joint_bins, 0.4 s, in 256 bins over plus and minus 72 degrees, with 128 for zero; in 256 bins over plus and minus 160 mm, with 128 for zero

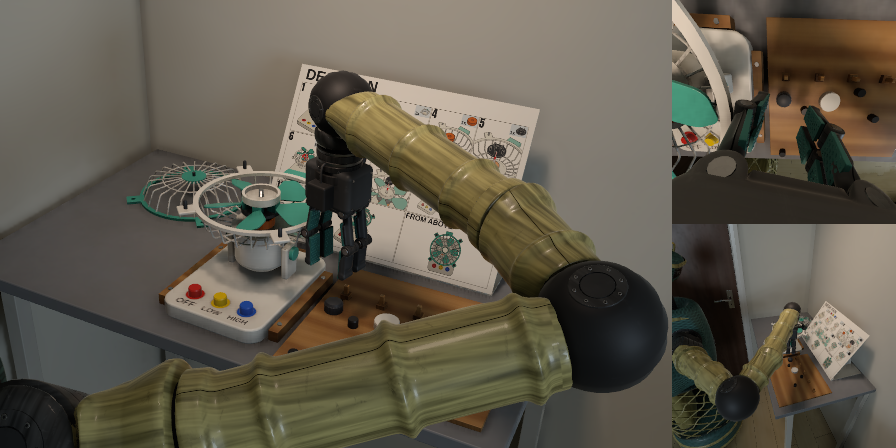R joints 134 68 61 120 -71 -94 -108, 585 -359 926, 0 0 -100, -41 -91 0, 48. Torso joints 429. Camera -397 -620 1543, 84 23 -49, 28 -96 4

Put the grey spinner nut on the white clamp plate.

123 130 127 131 123 132 129 111 128
